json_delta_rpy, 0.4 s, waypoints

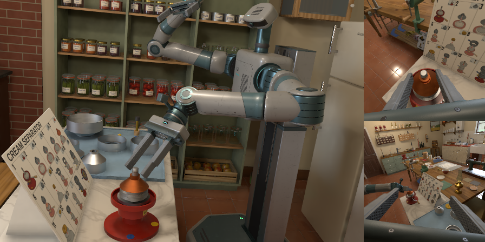R 464 -51 597, 55 77 -33, 73 -63 -27, 128. L 669 607 181, 61 42 -67, 56 -83 0, 57. Base. Camera 801 1526 601, -25 -93 -28, -97 23 9

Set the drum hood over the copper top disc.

{"right": {"position": {"x": -0.9, "y": -0.2, "z": 0.3}, "rotation": {"roll": 0.1, "pitch": -0.1, "yaw": 0.0}}, "left": {"position": {"x": -7.9, "y": -83.9, "z": 15.8}, "rotation": {"roll": 0.0, "pitch": 0.6, "yaw": -7.4}}, "base": {"forward": 0.0, "left": -0.1, "turn_left": 0.0}}
